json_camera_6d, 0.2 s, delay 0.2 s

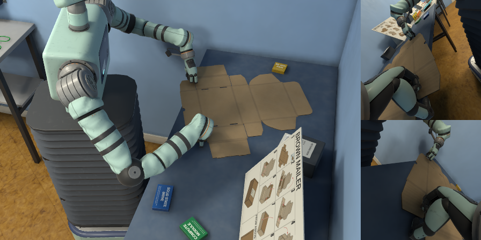R 87 78 1588, 5 71 70, 21 -70 69, 6, tips 12 13 90, 17 28 64, 5 37 62. L 49 -164 1839, 5 71 70, -40 -63 66, 7, tips 13 -13 90, 16 -28 64, 5 -37 62. Base. Camera 1173, -4 -71 -70
{"right": {"position": [0.087, 0.078, 1.588], "rotation": [-0.977, -0.112, 0.180, 0.206, -0.697, 0.687], "gripper": 0.006, "thumb": [0.012, 0.013, 0.090], "index": [0.017, 0.028, 0.064], "middle": [0.005, 0.037, 0.062]}, "left": {"position": [0.049, -0.164, 1.839], "rotation": [-0.913, 0.316, -0.257, -0.405, -0.630, 0.663], "gripper": 0.007, "thumb": [0.013, -0.013, 0.090], "index": [0.016, -0.028, 0.064], "middle": [0.005, -0.037, 0.062]}, "base": [0.000, 0.000, 0.000]}

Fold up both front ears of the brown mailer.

{"right": {"position": [0.086, 0.076, 1.589], "rotation": [-0.977, -0.113, 0.179, 0.206, -0.697, 0.686], "gripper": 0.007, "thumb": [0.013, 0.013, 0.090], "index": [0.017, 0.028, 0.064], "middle": [0.005, 0.037, 0.062]}, "left": {"position": [0.048, -0.166, 1.835], "rotation": [-0.913, 0.316, -0.257, -0.405, -0.630, 0.663], "gripper": 0.007, "thumb": [0.013, -0.013, 0.090], "index": [0.016, -0.028, 0.064], "middle": [0.005, -0.037, 0.063]}, "base": [0.000, 0.000, 0.000]}
